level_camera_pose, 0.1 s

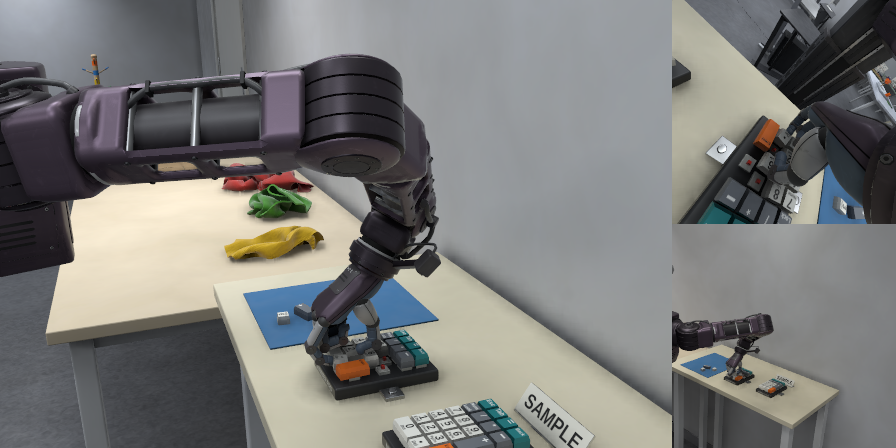R -1 404 765, 8 100 3, -95 9 -30, 16, tips 14 21 87, 14 62 92, 5 37 59, -8 34 52, -18 34 47. Base. Camera 428, -1 29 96, 100 4 0
R500601441508600503405509470016t500500500i500500500m500500500r500500500l500500500 B500500500

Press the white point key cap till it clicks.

R501602441508600503405509470001t503503502i505476487
